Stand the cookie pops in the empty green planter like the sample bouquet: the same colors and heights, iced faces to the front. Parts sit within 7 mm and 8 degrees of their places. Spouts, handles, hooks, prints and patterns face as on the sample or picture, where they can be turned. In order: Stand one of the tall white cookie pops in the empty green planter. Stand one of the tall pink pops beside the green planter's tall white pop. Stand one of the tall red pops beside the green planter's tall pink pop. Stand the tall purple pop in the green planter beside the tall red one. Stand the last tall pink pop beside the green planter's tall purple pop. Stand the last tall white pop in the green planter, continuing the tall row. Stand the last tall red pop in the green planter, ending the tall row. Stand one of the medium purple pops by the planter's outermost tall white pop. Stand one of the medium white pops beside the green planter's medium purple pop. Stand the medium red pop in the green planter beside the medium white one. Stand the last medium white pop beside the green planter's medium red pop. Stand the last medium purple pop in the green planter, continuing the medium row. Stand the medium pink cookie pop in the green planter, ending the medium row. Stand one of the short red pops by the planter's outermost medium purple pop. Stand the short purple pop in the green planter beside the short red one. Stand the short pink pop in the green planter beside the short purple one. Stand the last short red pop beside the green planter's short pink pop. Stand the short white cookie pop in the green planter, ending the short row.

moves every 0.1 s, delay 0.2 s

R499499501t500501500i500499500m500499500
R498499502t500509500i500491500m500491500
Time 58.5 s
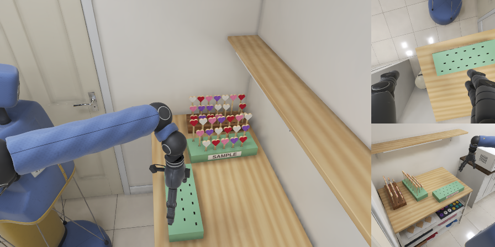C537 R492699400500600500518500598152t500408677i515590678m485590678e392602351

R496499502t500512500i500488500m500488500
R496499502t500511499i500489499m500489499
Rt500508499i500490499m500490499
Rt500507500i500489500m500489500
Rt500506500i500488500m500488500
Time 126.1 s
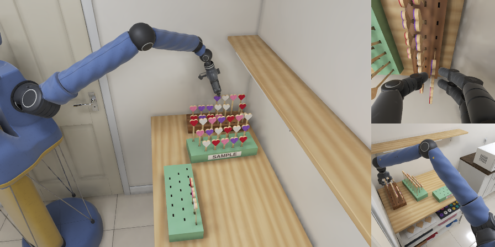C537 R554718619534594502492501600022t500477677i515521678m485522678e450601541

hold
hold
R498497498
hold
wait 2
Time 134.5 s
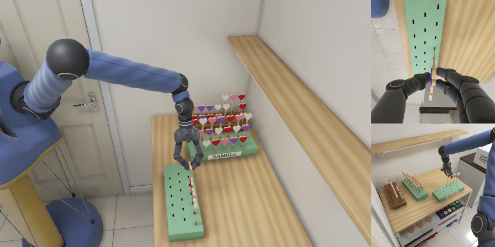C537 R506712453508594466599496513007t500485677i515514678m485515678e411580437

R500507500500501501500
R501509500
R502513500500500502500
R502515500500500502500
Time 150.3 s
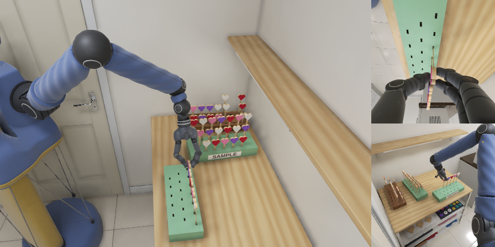C537 R506723467512588455599494514007t500485676i515514678m485515678e424580455

R498481500t500497500i500503500m500503500
R499473502t500496500i500504500m500504500
R502476511500498500500t500495500i500506500m500505500
R507485522500496501500
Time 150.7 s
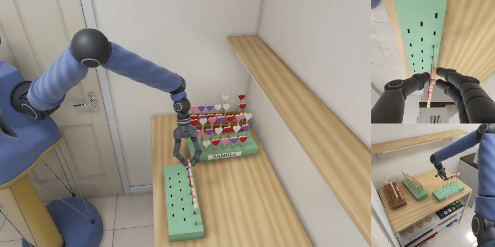C537 R505721467512588455599494514011t500482677i515516678m485517678e422578455

R513491533500494501500m500502500e514503521
R516493542500492501500e517504525
R517492547500491501500e518505526
R517492548501489501500e518505527
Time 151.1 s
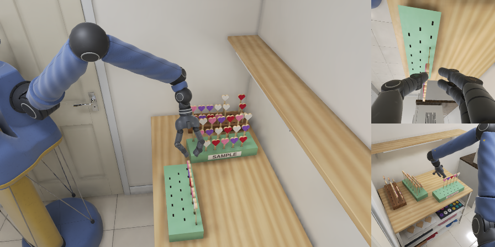C537 R509712476514589456598495520022t500477677i515521678m485522678e422576460

R516494547501488501500e516505526
R516494547501487501500e515506526
R516494547501486501500e514506526
R517494547501485501500e513505526
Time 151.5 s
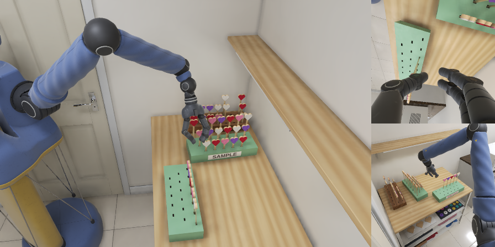C537 R516710495518589458594497533022t500477677i515522678m485522678e428576472

R517495547501485501500e512505526
R517495547501484501500e511505526
R517496546501483501500e510505525
R517496547501482501500e510506524
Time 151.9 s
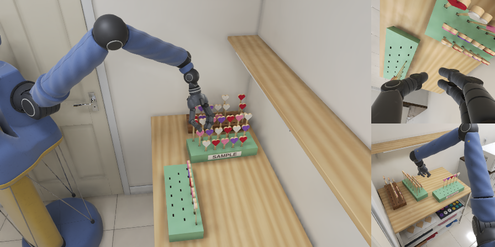C537 R526708519525590464584499555022t500477677i515522678m485522678e433576485

R517497547501482501500
R517497547502482501500e517518513
R517498547502482502500e517520511
R518500545502482502500e514515520
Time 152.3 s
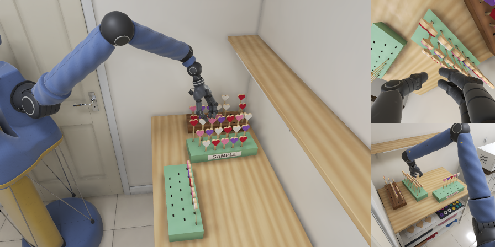C537 R534708540531591471567501575022t500477677i515522678m485522678e436577497

R518500546501482501500
R517500547501482501500
R517502547501483501500
R518503546501484501500
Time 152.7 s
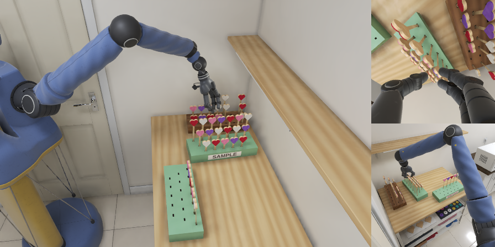C537 R543708561534592481544502590022t500477677i515522678m485522678e441582506

R518504546502485501500e513521529
R518504547502486500500e515525527
R518504546501487500500e513525532
R518504546501488500500e510524539
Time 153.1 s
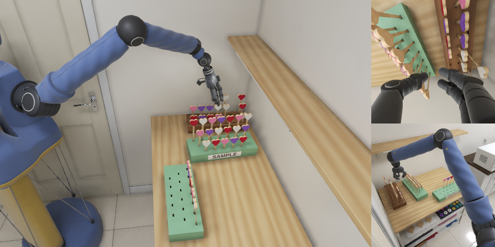C537 R550710580535593489524503597022t500477677i515522678m485522678e445588519

R516505543501490500500e508523540
R514504539501491500500e506523538
R513503533501493500500
R511504528501495500500
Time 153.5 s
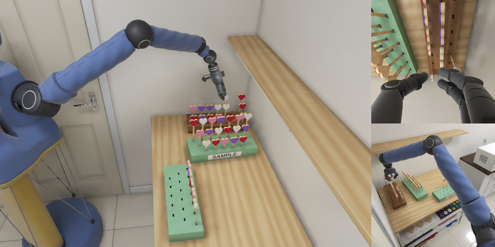C537 R560714603535594497504502600022t500477677i515522678m485522678e448596535

R508503522501496500500
R505503516501497500500
R503503510501498499500
R501502506501498499500
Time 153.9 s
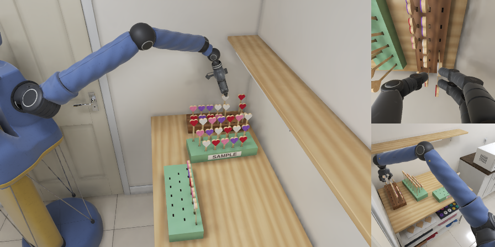C537 R565716617534594500495502600022t500477677i515522678m485522678e449603548

R499500503
hold
hold
hold
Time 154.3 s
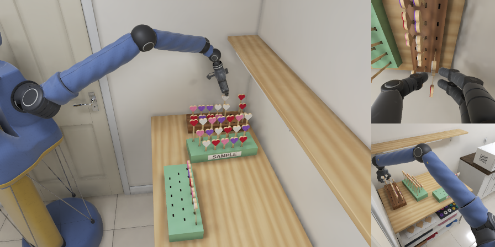C537 R567718620534594502492501600022t500477677i515522678m485522678e449606550

hold
hold
R498497498
hold
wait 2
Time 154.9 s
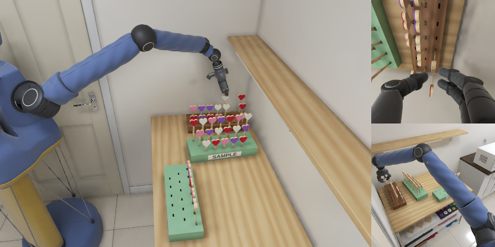C537 R567718620534594502492501600022t500477677i515522678m485522678e449605550

R498503500
R498508500
R499514499
R499515499t500505500i500495500m500495500
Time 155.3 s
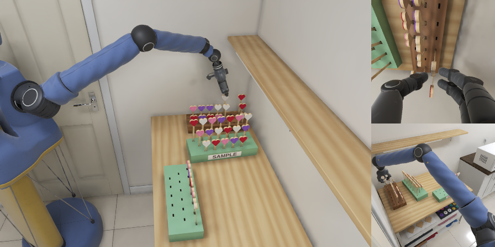C537 R566719620534594502492501600022t500477677i515522678m485522678e450606550

R498511499i500494500
R498506499t500505500i500494500m500495500
R497501501t500505500i500494500m500495500
R497498503t500505500i500494500m500495500
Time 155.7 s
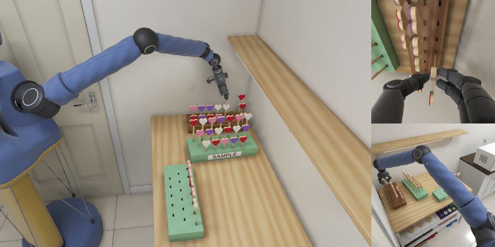C537 R567725620534594502492501600014t500481677i515518679m485518678e451609550

R498497503t500501500i500499500m500494500
Rt500503498i500497498m500498498
Rt500507497i500495497m500496498
Rt500510496i500492497m500495497
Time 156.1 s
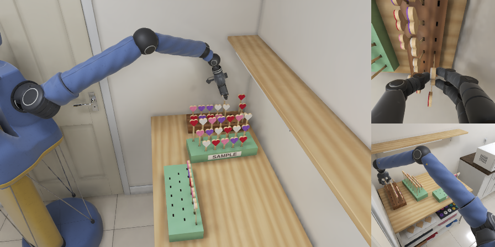C537 R566726621534594502492501600009t500483677i515515679m485514679e451609551

Rm500494497
R498494499m500493497
R498489500
R498483500
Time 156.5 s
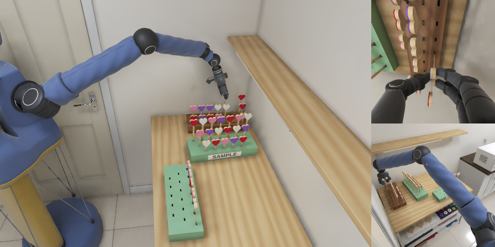C537 R567726621534594502492501600007t500484677i515514678m485514678e451610551

R498478499
R498472499
R498466500
R495458499
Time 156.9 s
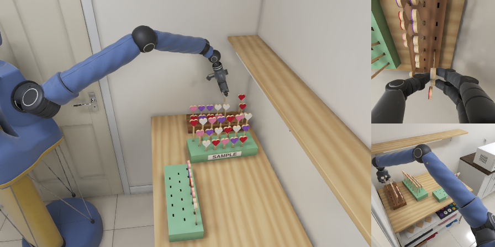C537 R566719621534594502492501600007t500484677i515514678m485514678e450607550

R491452498500501500500
R485448495500503500500e493485496
R480448491500505499500e498489488
R477451484499506500500e498490481
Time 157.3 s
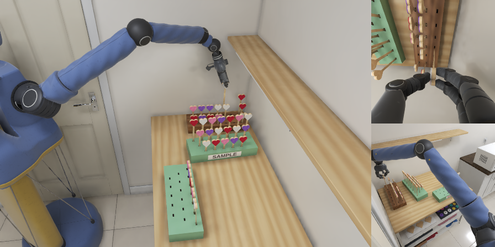C537 R564700621534594502493500600007t500484677i515514678m485514678e446598549

R474456477499507500500e498488477
R473461470499508500500
R473467463499508501500
R475474457500509501500
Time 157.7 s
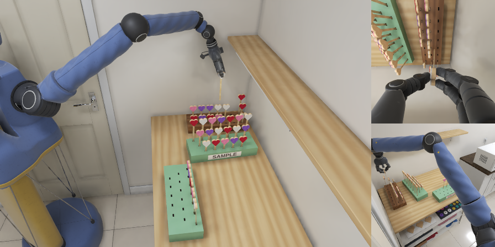C537 R554680613536593499502500600007t500484677i515514678m485514678e443589537

R478480453500510500500
R480485449499512501500e493490466
R480488449499513501500e492490470
R481492448499514500500
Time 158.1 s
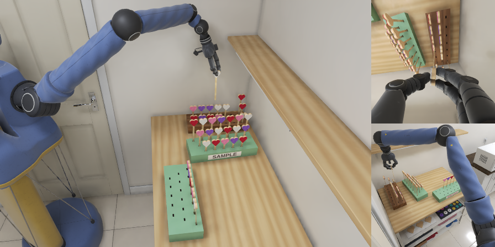C537 R545671596536593496514499599007t500484677i515514678m485514678e440581517

R482494447499515500500e492493471
R483496447500516501500e489490476
R482497447500517501500e490492477
R482500447499518500500e488490481
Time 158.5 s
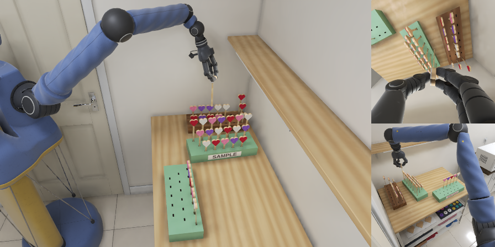C537 R537667571534593488536499593007t500484677i515514678m485514678e435576500

R482503447499519500500e488491482
R481507449500520500500e491495481
R481513450500520500500e491495484
R481518451499519500500e492496487
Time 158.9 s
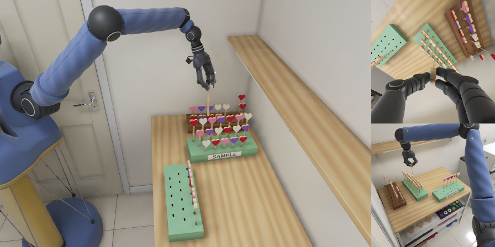C537 R530668548530593480560498580007t500484677i515514678m485514678e428570488

R481520453499519500500e498504482
R481523454500518500500e501509478
R481525454500518501500e497502485
R481524455500517500500e497502486
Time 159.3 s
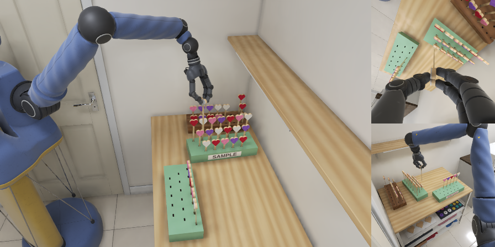C537 R522676527524593473580497560007t500484677i515514678m485514678e423569478

R481523457500516500500e500509478
R481526456500515500500e504516473
R483526456500514500500e504517473
R484526459500513500500e503516475
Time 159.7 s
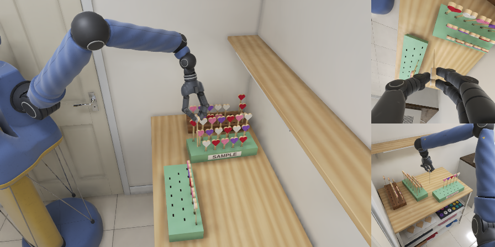C537 R515687509517594469592497540007t500484677i515514678m485514678e421570468

R484525463500511500500e502515478
R486522469500508500500
R488519475500506500500
R491516480499505500500
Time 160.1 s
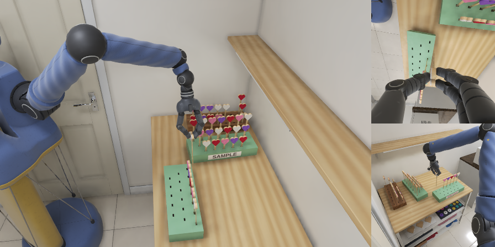C537 R508701489510594467598496520007t500484677i515514678m485514678e420576455

R493514485499504500500
R495510491500503500500
R497506496
R498502498
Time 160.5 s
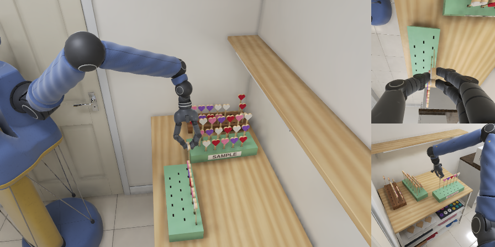C537 R505708481508594466599496513007t500484677i515514678m485514678e420580449

hold
hold
Rm500494498
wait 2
R499499500
hold
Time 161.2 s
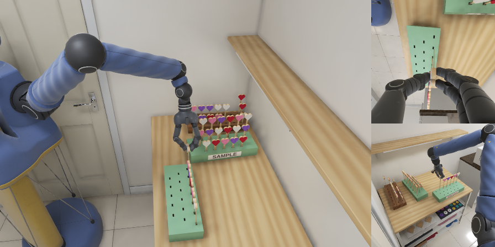C537 R504710481508594466599496513007t500484676i515514678m485515678e420581448

hold
R498498500
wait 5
R496501500
R494504501
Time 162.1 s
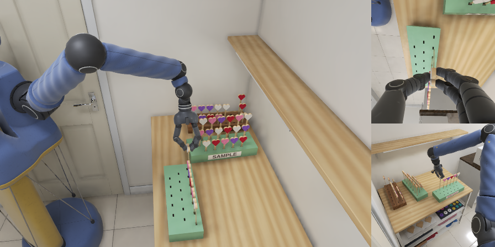C537 R504710481508594466599496513007t500484676i515514678m485515678e420581448

R495505501
R497505500
R498505500
R498505500
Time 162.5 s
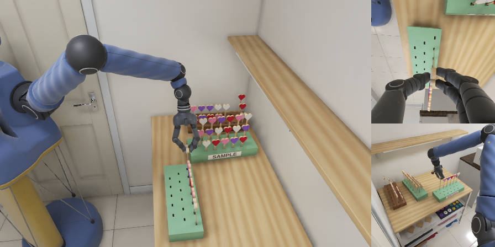C537 R503712481508594466599496513007t500484676i515514678m485515678e421582448

R499507499
R500509498501501501500
R501512498
R501515498501500501500
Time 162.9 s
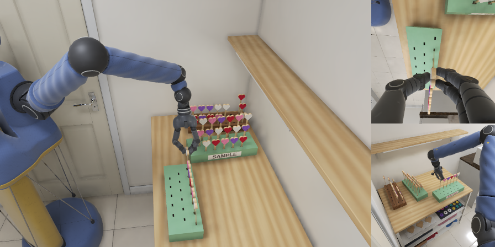C537 R503716481507594466599497512007t500484676i515514678m485515678e422583447

R500515498
R499511498501500500500
R498505499
hold
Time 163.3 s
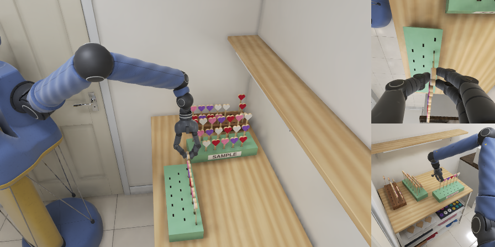C537 R504723480506594467599498512007t500484676i515514678m485515678e425588447

hold
R498499500
Rt500507498i500494498m500496499
Rt500502499i500498499m500499499
R498497499t500499500i500501500m500501500
R498494499t500498500i500502500m500502500e501499502
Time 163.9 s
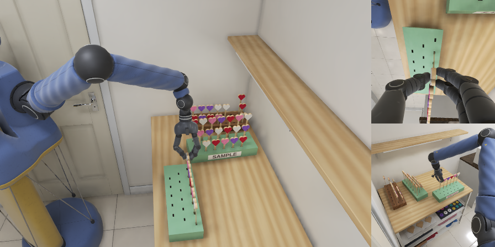C537 R504724480506594468599498512008t500484677i515514678m485515678e425589446

R498490500t500497500i500503500m500503500e499497503
R498481500t500496500i500504500m500504500e496494502
R499474502t500495500i500506500m500504500e495492503
R505476510500498499500m500503500e502494509
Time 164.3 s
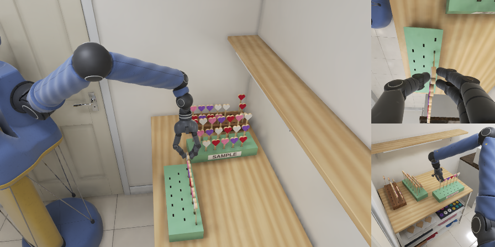C537 R504721480506594468599498512013t500481677i515517678m485517678e424587446

R513485521500496499500m500502500e512500517
R521489532499493499500
R525490540499491499500
R526489544499490498500
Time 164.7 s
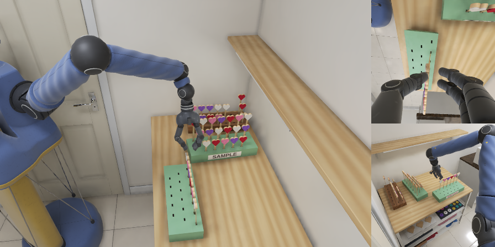C537 R508712487508594468599497516022t500477677i515522679m485521678e424583450

R526489544499489497500e519503534
R525489542499488497500e516502534
R525490542500487497500e515502533
R526491543500486497500
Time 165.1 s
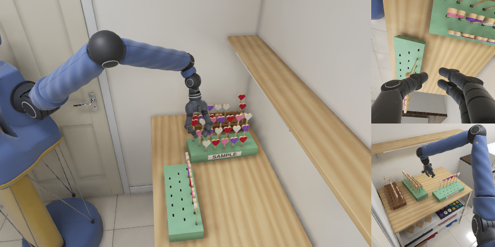C537 R519709504514594468596496529022t500477677i515522679m485521678e432583464

R527491543499484497500
R527492543499483496500
R526492543499483496500e509502531
R526492543500482496500e508502531
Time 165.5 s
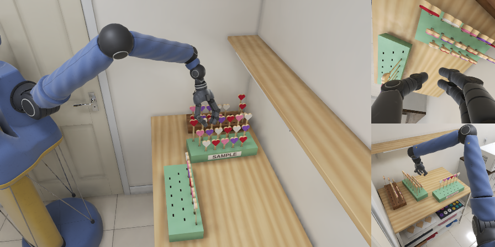C537 R533706525525592470585494552022t500477677i515522679m485521678e437583479

R525493543500482496500e509504529
R524497542499482496500e510507527
R525500542499481496500e510508527
R525501542500481496500e510510526
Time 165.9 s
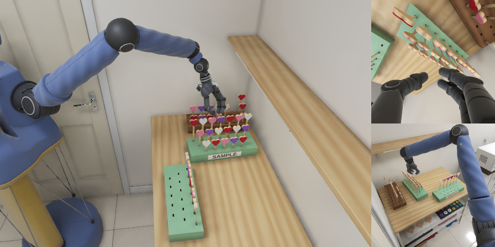C537 R546703545536590476569491572022t500477677i515522679m485521678e439582493

R525501543500481496500
R526502543499482496500
R526502543499482496500
R525503543500482496500e511515527
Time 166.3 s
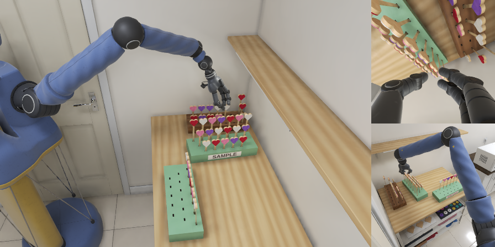C537 R558705565545588486546491589022t500477677i515522679m485521678e443585506

R525504542500483496500e511517528
R525504542500484496500e512521530
R526505543500485497500e512524532
R526505543500486497500e512526534
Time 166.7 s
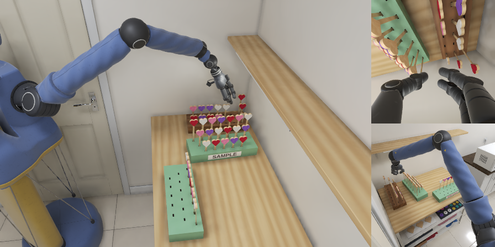C537 R568707582551586495524492597022t500477677i515522679m485521678e446590519

R526506543500487497500e511528535
R524506539500489497500e510530535
R522505536500490497500
R519504531500492497500
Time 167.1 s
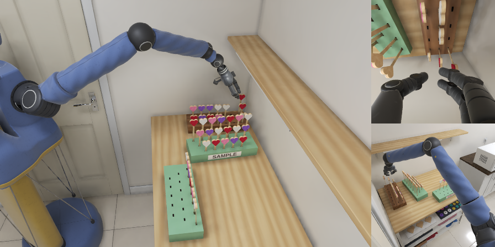C537 R582712604553584505502493600022t500477677i515522679m485521678e450598534

R516504526501494498500
R512504521501496498500
R509503516501496498500
R505502510
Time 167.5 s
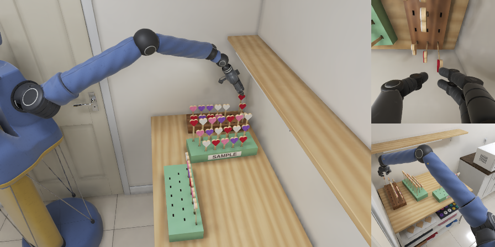C537 R591715617554583510491493599022t500477677i515522679m485521678e452609547

R502501505
hold
R498498500500499500500
hold
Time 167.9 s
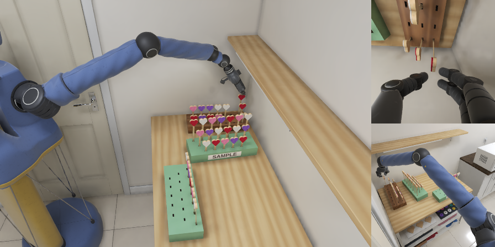C537 R593717622555583512488493599022t500477677i515522679m485521678e453614551

hold
hold
hold
R498497499
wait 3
R497504500
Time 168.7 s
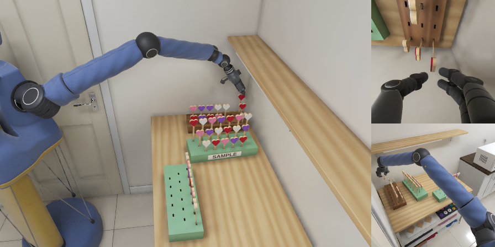C537 R593717622555583513487493599022t500477677i515522679m485521678e453614551

R497511501
R497517500501500499500
R497519500
R498513499
